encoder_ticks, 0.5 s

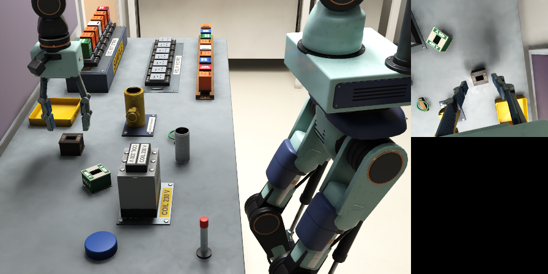R joints 15 56 17 75 -18 52 -72, 628 -52 872, -1 0 -100, 98 -20 -1, 68. Torso joints 399. Base. Camera 527 1031 1451, -17 -84 -51, -98 20 0
2221,2687,2243,2907,1840,2636,1229,68,399,0,0,2048

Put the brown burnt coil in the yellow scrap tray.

2219,2692,2240,2911,1837,2623,1233,68,399,0,0,2048
